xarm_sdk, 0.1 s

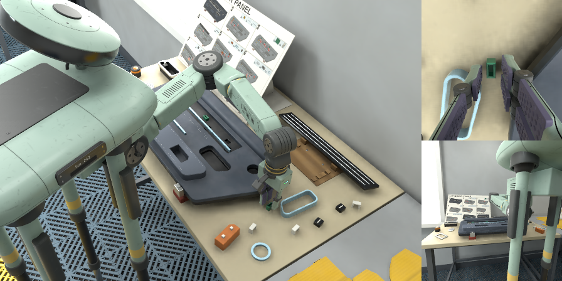R 447 -374 858, 0 0 -100, 16 99 0, 24. Base. Camera -319 -746 1903, 57 45 -69, 62 -79 0
arm.set_servo_cartesian([446.5, -374.0, 857.9, -180.0, -0.2, 170.8])
arm.set_gripper_position(170)
base.move(0.0, 0.0, 0.0)

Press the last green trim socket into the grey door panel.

arm.set_servo_cartesian([446.5, -374.0, 852.9, -179.9, -0.2, 170.8])
arm.set_gripper_position(0)
base.move(0.0, 0.1, 0.0)
